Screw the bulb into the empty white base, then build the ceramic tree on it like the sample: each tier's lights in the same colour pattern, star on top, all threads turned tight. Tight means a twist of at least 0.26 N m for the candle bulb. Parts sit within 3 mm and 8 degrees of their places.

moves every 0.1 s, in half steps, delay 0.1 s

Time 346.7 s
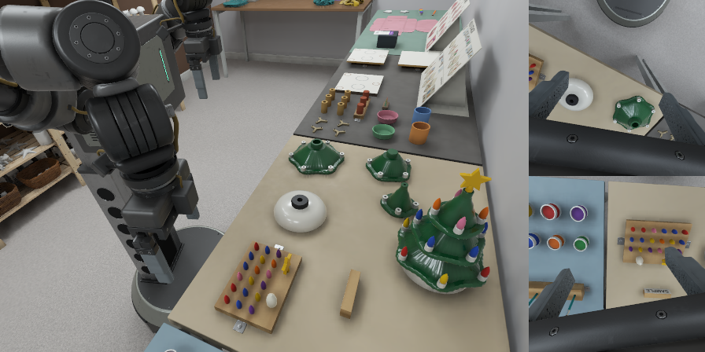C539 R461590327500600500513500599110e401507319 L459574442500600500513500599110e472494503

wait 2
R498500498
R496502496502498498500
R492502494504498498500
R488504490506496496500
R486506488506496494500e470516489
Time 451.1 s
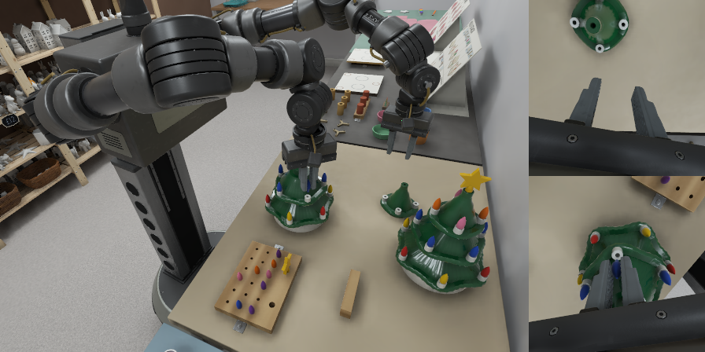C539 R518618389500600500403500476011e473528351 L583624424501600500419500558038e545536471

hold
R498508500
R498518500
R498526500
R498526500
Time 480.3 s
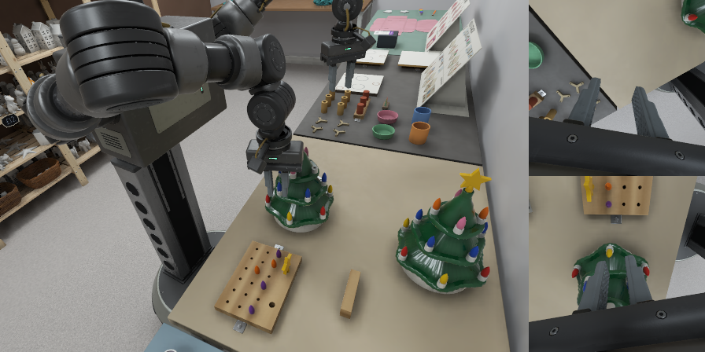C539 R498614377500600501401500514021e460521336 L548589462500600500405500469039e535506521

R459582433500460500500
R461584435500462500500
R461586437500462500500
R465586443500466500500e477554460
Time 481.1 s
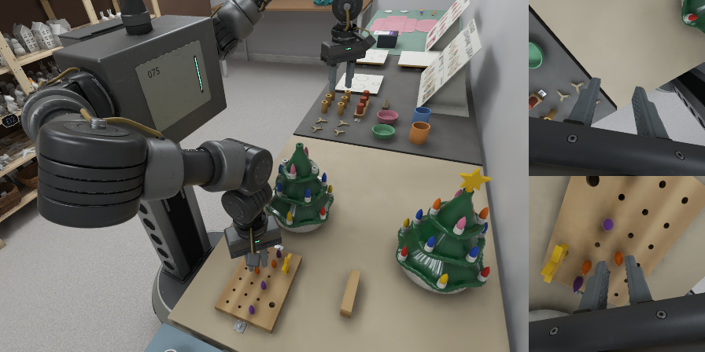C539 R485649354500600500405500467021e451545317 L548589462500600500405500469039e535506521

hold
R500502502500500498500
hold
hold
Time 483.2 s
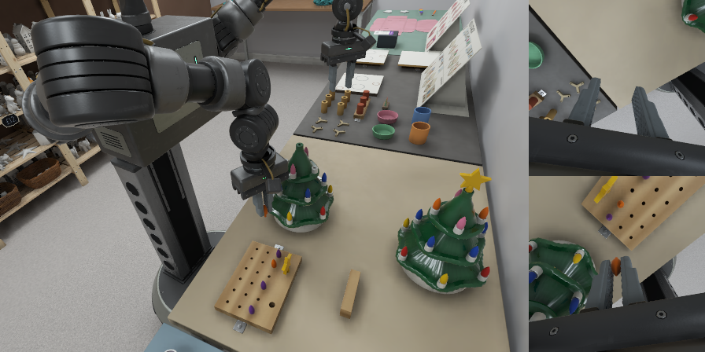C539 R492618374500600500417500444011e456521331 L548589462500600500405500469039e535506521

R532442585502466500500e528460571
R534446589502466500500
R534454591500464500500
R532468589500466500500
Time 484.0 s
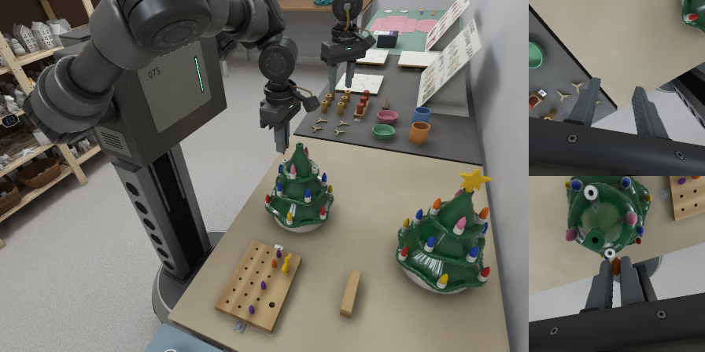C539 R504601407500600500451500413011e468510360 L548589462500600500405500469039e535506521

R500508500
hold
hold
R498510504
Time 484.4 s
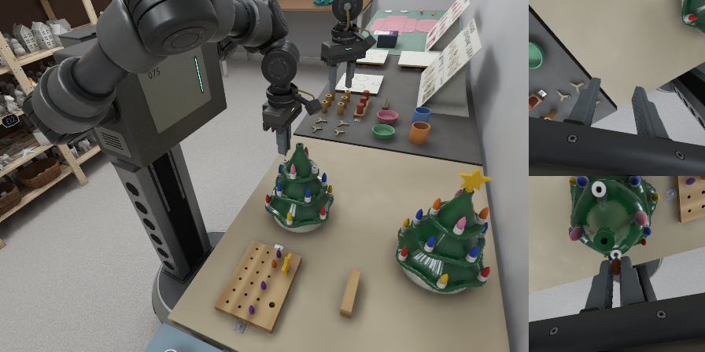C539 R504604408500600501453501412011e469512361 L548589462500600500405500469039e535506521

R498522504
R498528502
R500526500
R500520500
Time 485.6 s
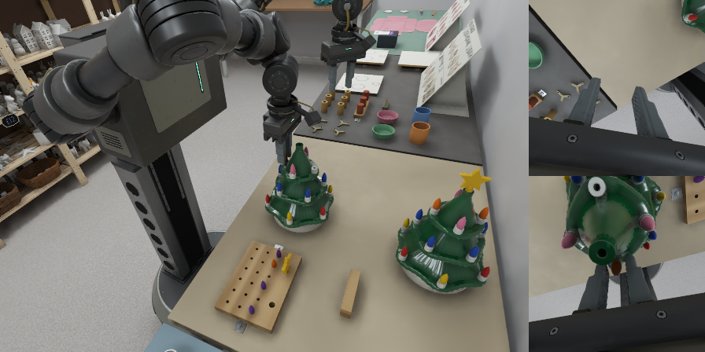C539 R504610409500600501452501412021e472516361 L548589462500600500405500469039e535506521

R498490500
R498472500
R498446494500502498500
R496424482500504498500
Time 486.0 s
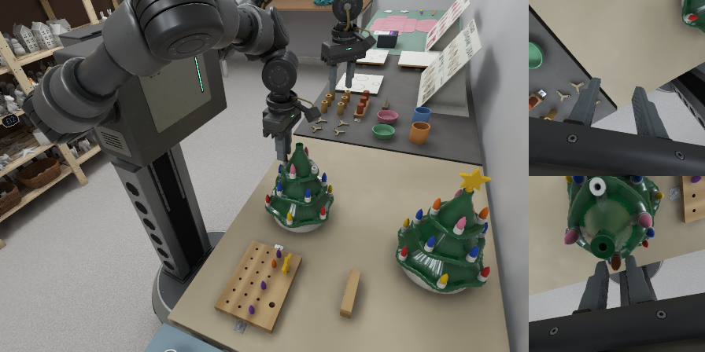C539 R504607409500600501452501412021e471514361 L548590462500600500405500469039e535506521

R491432458500512500500
R486468428500520502500
R482512408500526502500
R484544404500526500500
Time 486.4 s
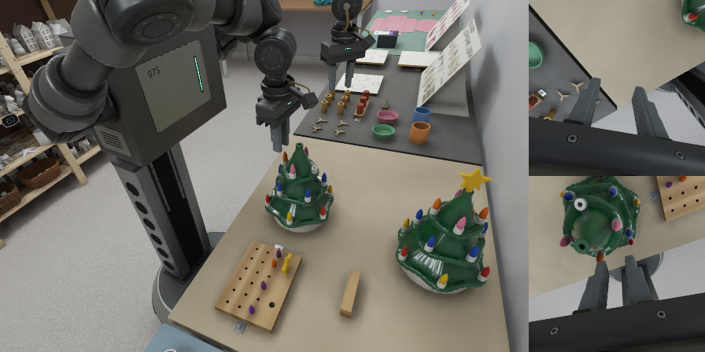C539 R502597399500600501444501417021e464507355 L547589462500600500405500469039e535506521

R484562412498524500500
R484570420498524500500e489542442
R486576426498522500500e489546446
R486580430500520500500
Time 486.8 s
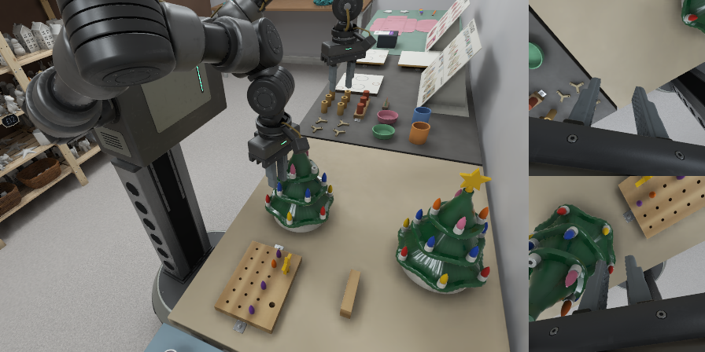C539 R499609381500600500430500429021e460515340 L548589462500600500405500469039e535506521

R486582430500520500500
R489584432500518500500
R489588438500518500500
R491588444498516500500
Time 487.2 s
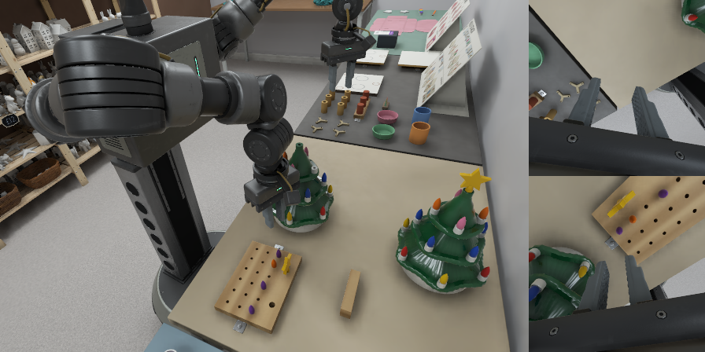C539 R497627367500600501421500438021e458527330 L548589462500600500405500469039e534506521

R491590452498514500500e499562474
R493586464500510498500e502558482
R496576478500506498500
R498554490
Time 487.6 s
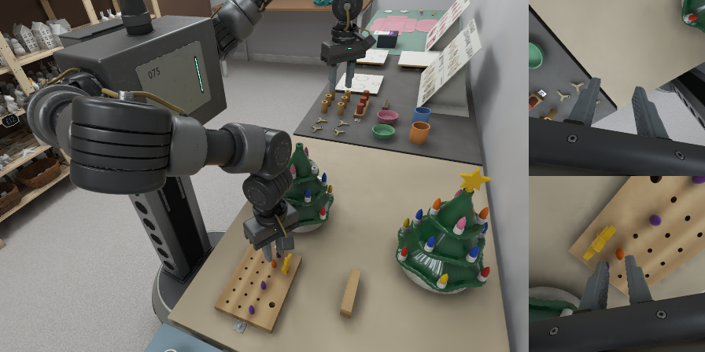C539 R495645358500600500416500446021e458540324 L548589462500600500405500469039e534506521

R500530498
R500512500
hold
hold
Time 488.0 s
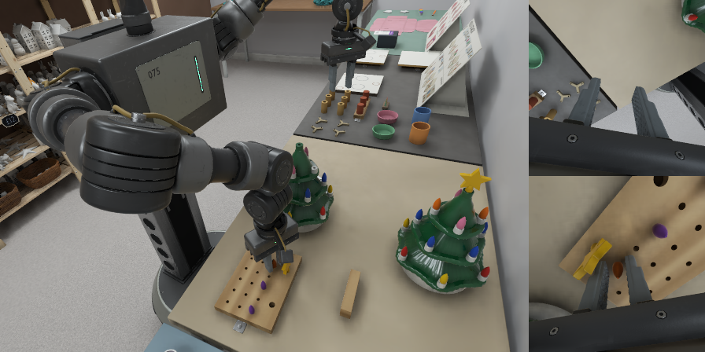C539 R495651357500600500416500446021e458546323 L548589462500600500405500469039e535506521

hold
R500500500500500500488
hold
hold
hold
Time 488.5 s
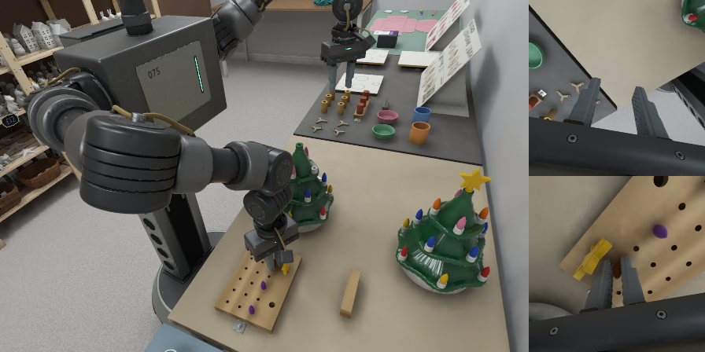C539 R495651357500600500416500446011e458546323 L548589462500600500405500469039e535506521

R500488502
R500470502500500500497
R508444512500496500500
R519422528500492500500
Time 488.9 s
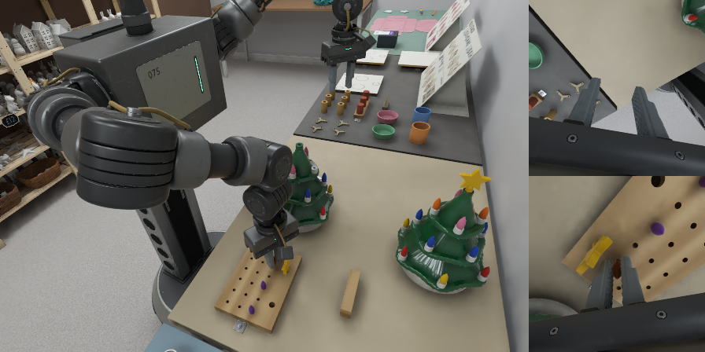C539 R495647357501600500416500446011e458544323 L548589462500600500405500469039e535506521

R529412543500486500500
R535412553500482500500
R541414561500478500500e525436559
R541418563500476502500
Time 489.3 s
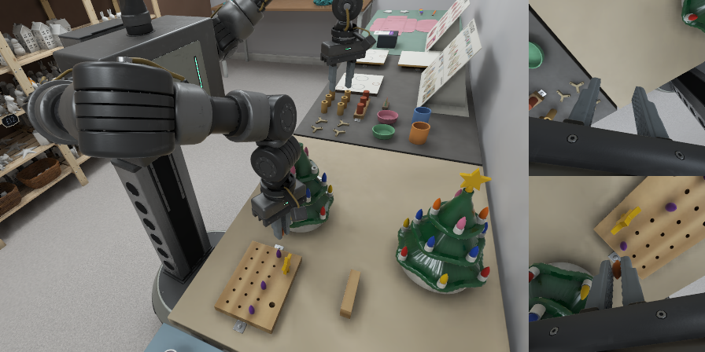C539 R501629366501600500422501438011e460532329 L548589462500600500405500469039e535506521

R543422565500476502500
R546424569500476500500
R550428571500476500500
R550432571500474500500
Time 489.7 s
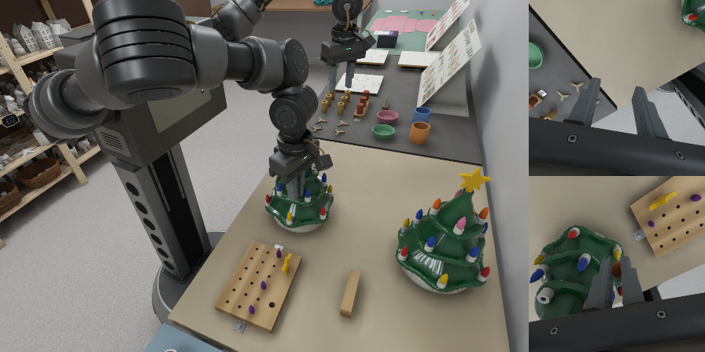C539 R510613380500600500434500425011e465521342 L548589462500600500405500469039e535506521

R550442573500474500500
R550452573500474500500e522472586
R541474561500478500500e522486572
R525500539502486500500e517502544
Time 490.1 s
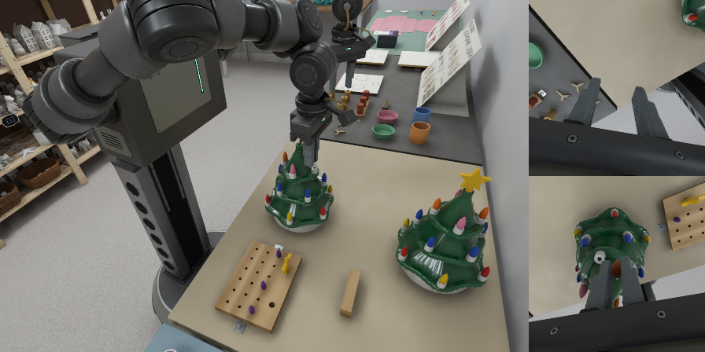C539 R521602396500600500450499413011e471514363 L548589462500600500405500469039e535506521

R512516518
hold
R500504498500500498500
R498500500
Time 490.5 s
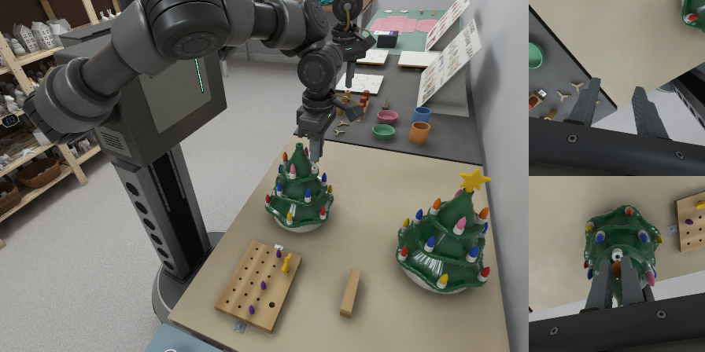C539 R523604398500600500452500412011e473515365 L548589462500600500405500469039e534506521

hold
R500504502
R498514500
R498522500
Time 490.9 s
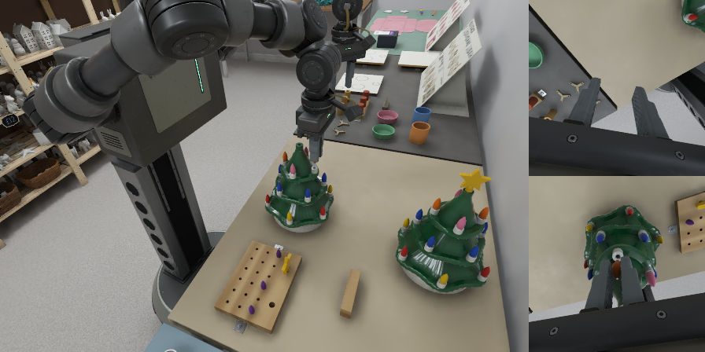C539 R523604399500600500452500412011e473515365 L548589462500600500405500469039e534506521

R498526500
R500524500
R500518500
R500510500
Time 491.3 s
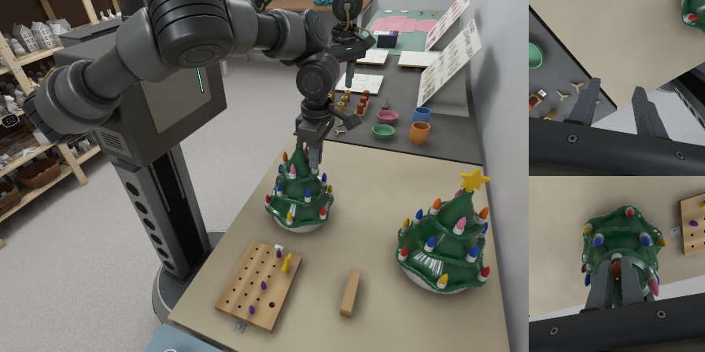C539 R523609399500600500452500412011e474518364 L548589462500600500405500469039e534506521

R500504500
hold
hold
R500498500500500500510
hold
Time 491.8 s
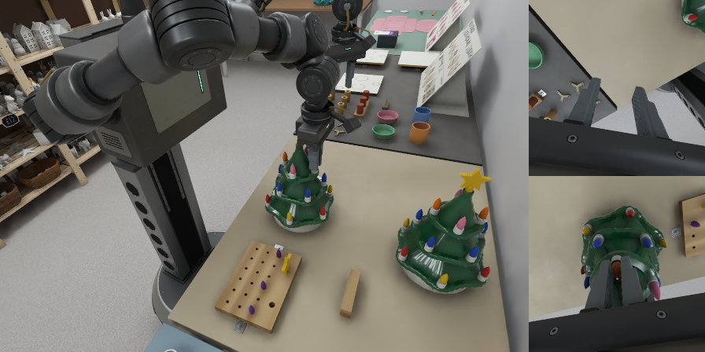C539 R523610399500600500452500412011e474519364 L548589462500600500405500469039e534506521

R500500500
hold
R498496500
R498480500
R498460498500496500500
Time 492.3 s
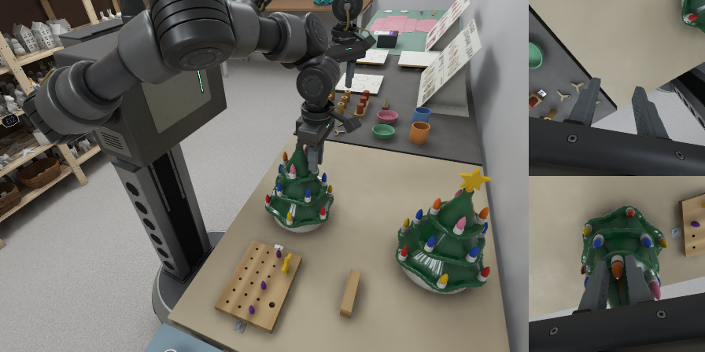C539 R523610399500600500452500412021e474519364 L548589462500600500405500469039e534506521

R492440480500478500500
R481436458500458500500
R469470435500432500500
R460514419500414500500
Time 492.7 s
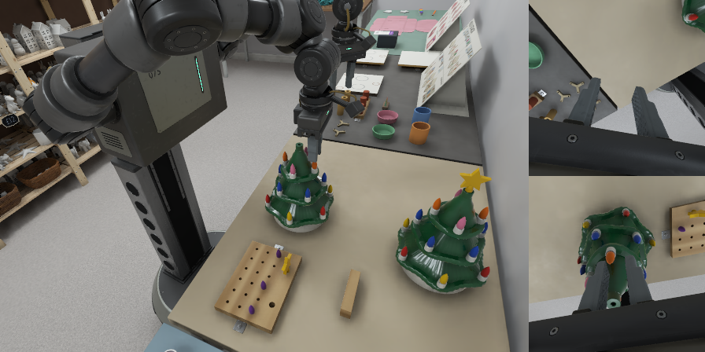C539 R521600395500600500466500406021e469511362 L548590462500600500405500469039e534506521

R460548413500410502500e469496439
R462562417500414502500
R464572425500420500500
R464578429500422500500e487536440
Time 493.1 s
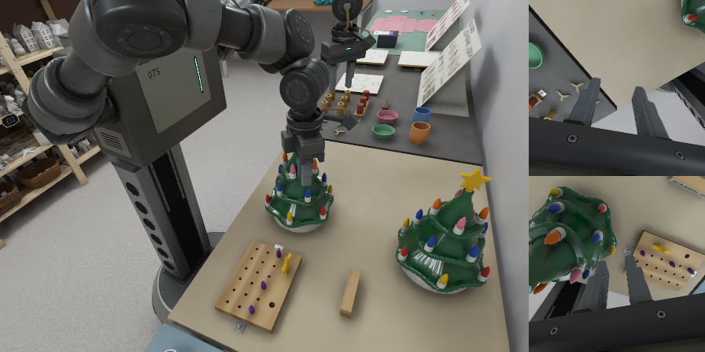C539 R513606378500600500525500403021e463510350 L548589462500600500405500469039e535506521

R466580431500426500500e491552436
R469582435500430500500e492570430
R473586439500434500500e492582430
R475592445500440500500e493590436
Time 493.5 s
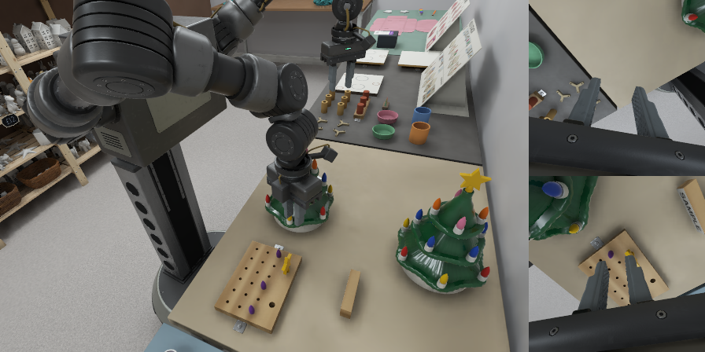C539 R507623364500600500570500429021e461520337 L548589462500600500405500469039e534506521

R479590456500452500500e495582452
R485582470500466500500e499568470
R492564484498482498500
R498544496
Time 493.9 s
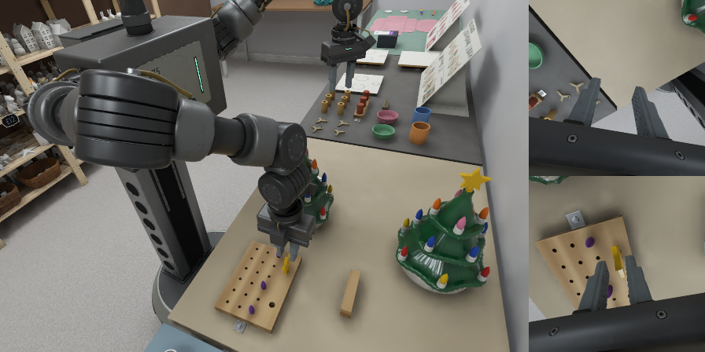C539 R502641355499600500590501457021e460536327 L548589462500600500405500469039e535506521

R500522500
R500508500500500500500
hold
hold
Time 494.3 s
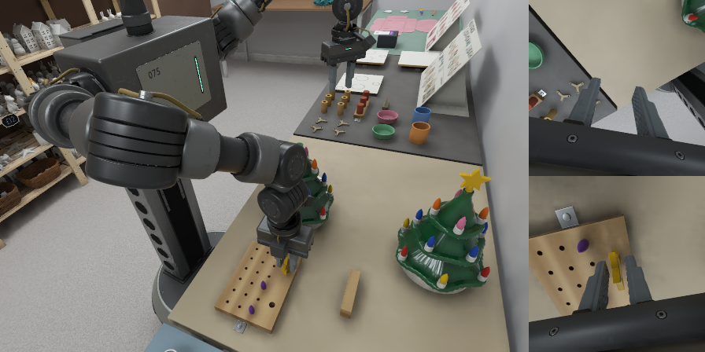C539 R502647354500600500592500460021e461541326 L548589462500600500405500469039e534506521

R500498500500500500485
hold
hold
hold
hold
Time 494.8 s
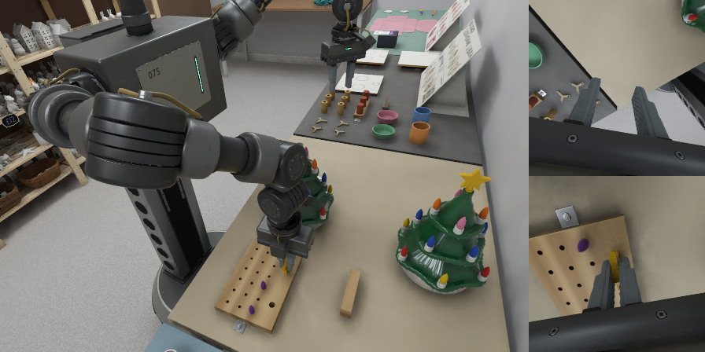C539 R502647354500600500592500460007e461541326 L548589462500600500405500469039e534506521

hold
R500490502
R500470502500502500500
R502444512500510500500
R507422528500524500500
R511410544500538500500
